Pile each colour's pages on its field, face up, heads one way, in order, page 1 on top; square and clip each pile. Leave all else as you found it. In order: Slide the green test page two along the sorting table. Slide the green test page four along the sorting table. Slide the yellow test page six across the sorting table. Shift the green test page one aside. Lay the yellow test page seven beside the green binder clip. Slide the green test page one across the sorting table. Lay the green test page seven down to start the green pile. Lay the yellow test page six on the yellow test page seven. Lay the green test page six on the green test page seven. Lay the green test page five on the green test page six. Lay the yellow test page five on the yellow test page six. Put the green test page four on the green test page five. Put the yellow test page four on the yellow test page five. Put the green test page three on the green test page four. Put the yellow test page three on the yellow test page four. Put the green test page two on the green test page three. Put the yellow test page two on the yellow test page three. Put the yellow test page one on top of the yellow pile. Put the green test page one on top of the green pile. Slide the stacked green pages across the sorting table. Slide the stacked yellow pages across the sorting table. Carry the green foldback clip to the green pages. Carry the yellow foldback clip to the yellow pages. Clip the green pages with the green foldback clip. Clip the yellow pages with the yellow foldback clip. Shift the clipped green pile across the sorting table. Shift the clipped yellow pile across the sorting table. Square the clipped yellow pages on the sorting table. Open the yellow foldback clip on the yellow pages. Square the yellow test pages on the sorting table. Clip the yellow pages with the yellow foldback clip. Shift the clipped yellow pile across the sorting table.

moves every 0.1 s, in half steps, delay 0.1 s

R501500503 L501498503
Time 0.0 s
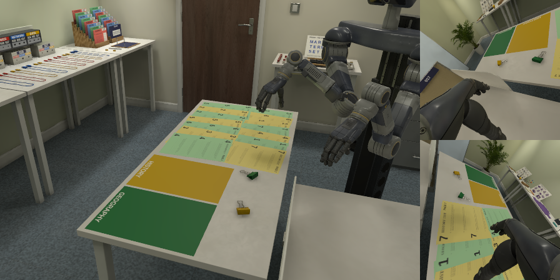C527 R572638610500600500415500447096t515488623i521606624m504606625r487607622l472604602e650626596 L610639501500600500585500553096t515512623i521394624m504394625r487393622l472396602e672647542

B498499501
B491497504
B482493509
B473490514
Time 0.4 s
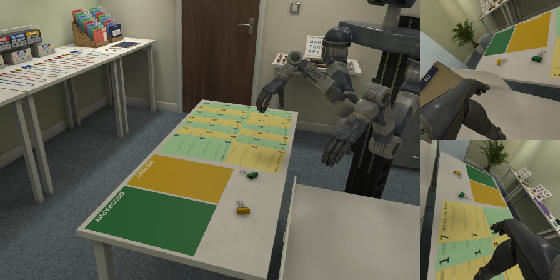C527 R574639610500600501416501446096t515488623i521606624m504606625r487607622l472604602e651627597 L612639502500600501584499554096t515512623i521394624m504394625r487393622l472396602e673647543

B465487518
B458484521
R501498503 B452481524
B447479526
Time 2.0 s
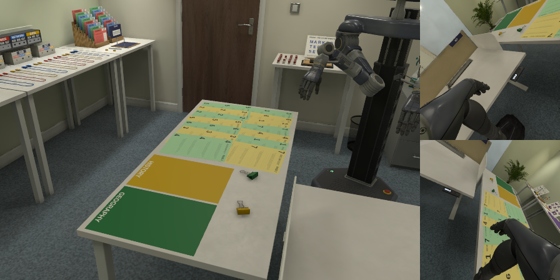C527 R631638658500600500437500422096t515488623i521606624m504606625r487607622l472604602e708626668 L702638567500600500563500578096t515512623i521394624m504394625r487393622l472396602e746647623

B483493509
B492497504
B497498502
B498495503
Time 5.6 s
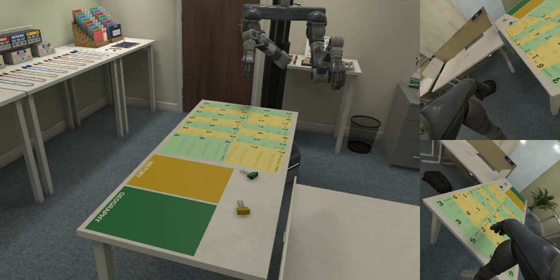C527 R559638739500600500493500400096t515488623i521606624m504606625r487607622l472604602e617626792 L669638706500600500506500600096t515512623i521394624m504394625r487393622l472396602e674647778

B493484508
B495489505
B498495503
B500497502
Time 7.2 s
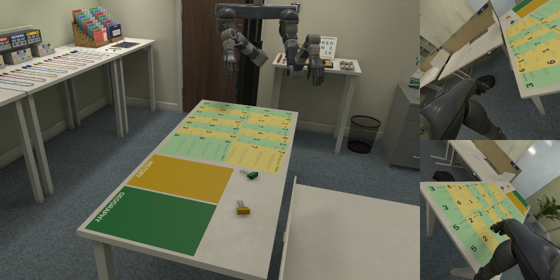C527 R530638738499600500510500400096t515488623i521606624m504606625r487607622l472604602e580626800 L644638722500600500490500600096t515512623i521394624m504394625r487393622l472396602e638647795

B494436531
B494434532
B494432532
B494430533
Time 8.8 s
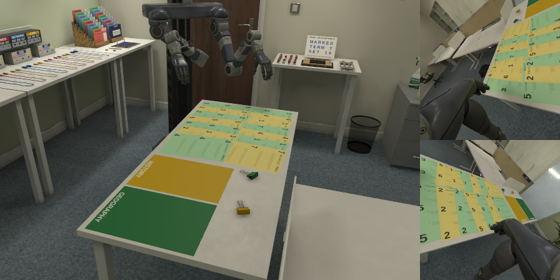C527 R461638710500600500547500412096t515488623i521606624m504606625r487607622l472604602e483626786 L572638739500600500453500588096t515512623i521394624m504394625r487393622l472396602e539647804

B496456521
B496461519
B497466517
B497471514
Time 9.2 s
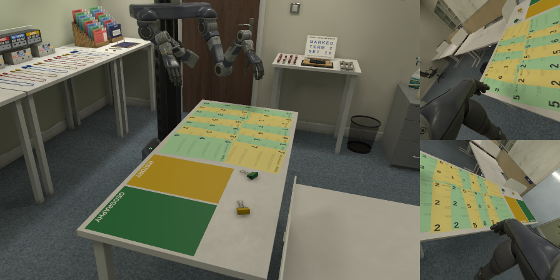C527 R452638703500600500553500415096t515488623i521606624m504606625r487607622l472604602e468626780 L560638739500600500447500585096t515512623i521394624m504394625r487393622l472396602e522647802

B497477511
B498483508
B499489505
B500495503
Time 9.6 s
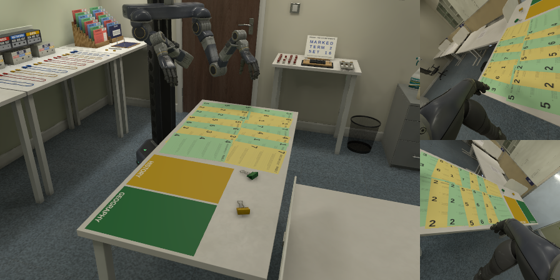C527 R447638699500600500555500417096t515488623i521606624m504606625r487607622l472604602e460626777 L554638739500600500445500583096t515512623i521394624m504394625r487393622l472396602e513647800

B501497502
B503495503
B505490505
B507484508
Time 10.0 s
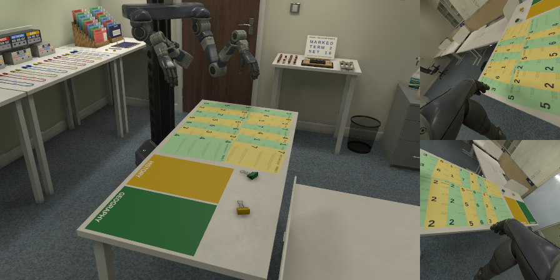C527 R447638698499600500556500417096t515488623i521606624m504606625r487607622l472604602e458626775 L555639739500600500444500583096t515512623i521394624m504394625r487393622l472396602e512647799

B510479511
B513475514
B515470516
B517466518
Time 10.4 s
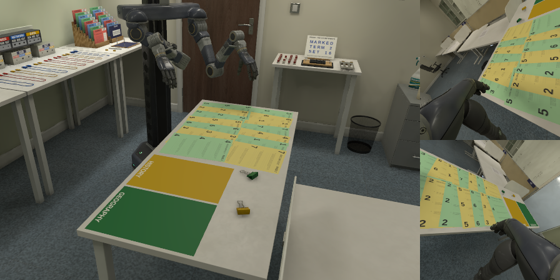C527 R446638689499600500559500419096t515488623i521606624m504606625r487607622l472604602e455626768 L552638734500600500441500581096t515512623i521394624m504394625r487393622l472396602e508647794

B519462520
B521459523
B523455525
B525452526
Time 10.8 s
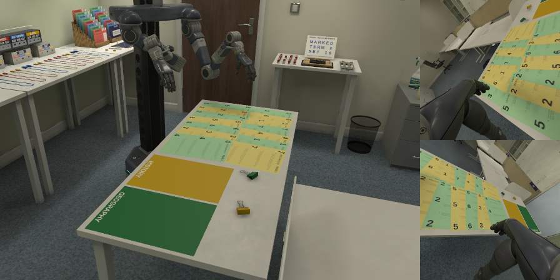C527 R445638673499600500564500423096t515488623i521606624m504606625r487607622l472604602e449626753 L548638725500600500436500577096t515512623i521394624m504394625r487393622l472396602e500647782

B526448528
B528445530
B529443531
B531442532
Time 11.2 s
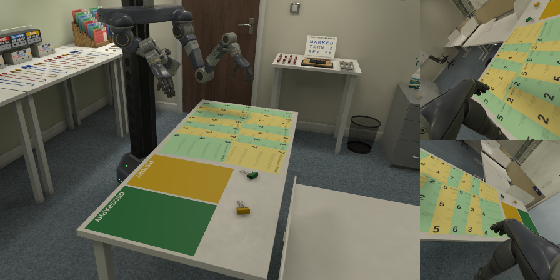C527 R446638652499600500571500429096t515488623i521606624m504606625r487607622l472604602e443626733 L543638713500600500429500571096t515512623i521394624m504394625r487393622l472396602e491647766

B532440533
B532438534
B533437535
B533436535
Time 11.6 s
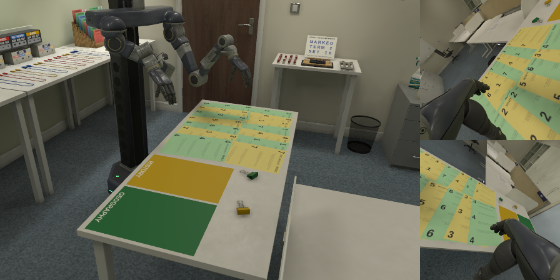C527 R449638627499600500578500437096t515488623i521606624m504606625r487607622l472604602e438626708 L540639698500600500422500563096t515512623i521394624m504394625r487393622l472396602e482647746

B533436535
B533436535
B534436535
B533437534
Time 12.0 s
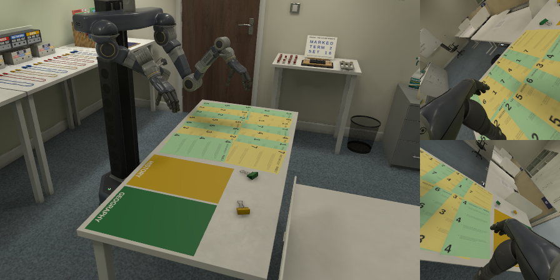C527 R455638602499600500584500446096t515488623i521606624m504606625r487607622l472604602e435626681 L537638682500600500416500554096t515512623i521394624m504394625r487393622l472396602e475647724

B532439533
B531440533
B530441532
B529444531
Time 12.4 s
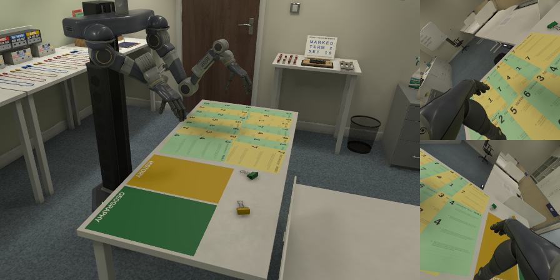C527 R463638579499600500589500455096t515488623i521606624m504606625r487607622l472604602e435626655 L537638667500600500411500545096t515512623i521394624m504394625r487393622l472396602e471647702

B528447529
B526449528
B524452526
B523456524
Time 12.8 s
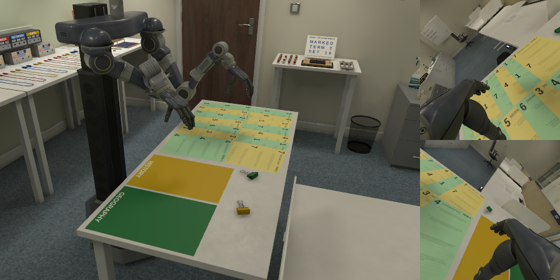C527 R472638559499600500593500463096t515488623i521606624m504606625r487607622l472604602e437626632 L538639654500600500407500537096t515512623i521394624m504394625r487393622l472396602e469647682

B521460522
B518463520
B516467518
B514472515
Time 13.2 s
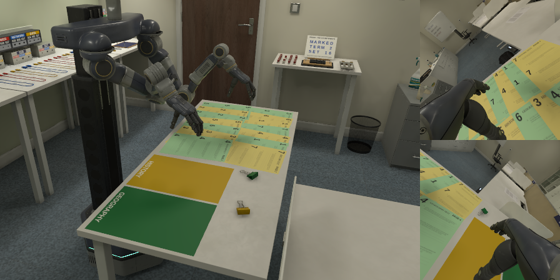C527 R480638545499600500595500470096t515488623i521606624m504606625r487607622l472604602e441626615 L539639644500600500405500530096t515512623i521394624m504394625r487393622l472396602e468647667

B512477513
B509481510
B507486508
B505491505
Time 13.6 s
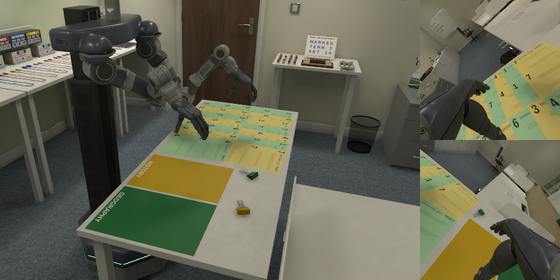C527 R485638538499600500596500473096t515488623i521606624m504606625r487607622l472604602e443626605 L540638639500600500404500527096t515512623i521394624m504394625r487393622l472396602e468647658

B502496502
hold
hold
hold
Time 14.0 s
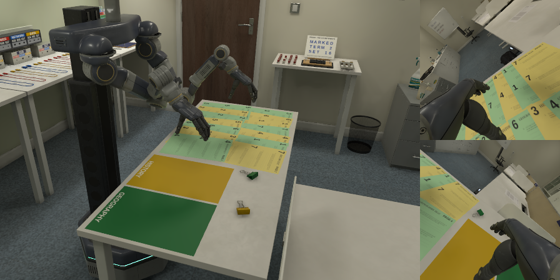C527 R486638537500600500596500474096t515488623i521606624m504606625r487607622l472604602e444626603 L540638638500600500404500526096t515512623i521394624m504394625r487393622l472396602e469647656

hold
hold
hold
hold
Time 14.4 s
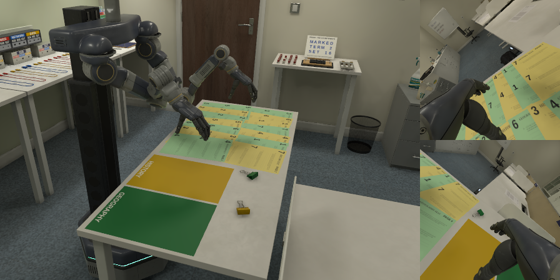C527 R486638537499600500596500474096t515488623i521606624m504606625r487607622l472604602e444626603 L540638638500600500404500526096t515512623i521394624m504394625r487393622l472396602e469647656

hold
R498506499e500506500 L498506499e500506500
R498520499e500522500 L498520499e500520500
R498536499e500536500 L498534499e500534500
R498542499e498542499 L498542499e500542500
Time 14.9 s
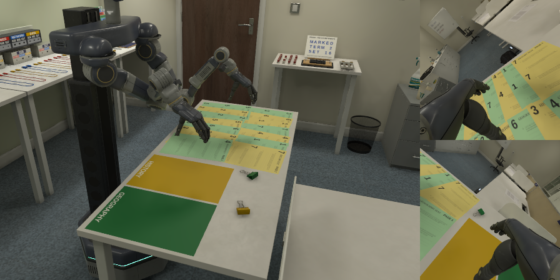C527 R486642537500600500596500474096t515488623i521606624m504606625r487607622l472604602e444629603 L540642638500600500404500526096t515512623i521394624m504394625r487393622l472396602e468649656

R498540499e500542500 L498540499e500542500
R498532499e504534500 L497530501e504536500
Re504518500 L497514501e505518498
R497502501 Le503504499
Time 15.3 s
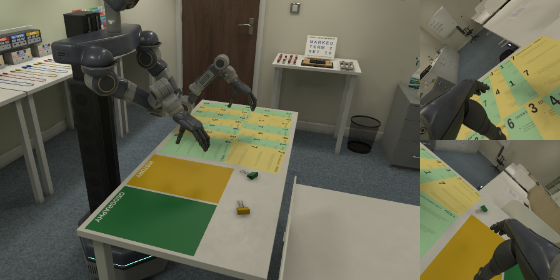C527 R486650537499600500596500474096t515488623i521606624m504606625r487607622l472604602e444637603 L540650638500600500404500526096t515512623i521394624m504394625r487393622l472396602e468658656

hold
hold
hold
hold
R501498498
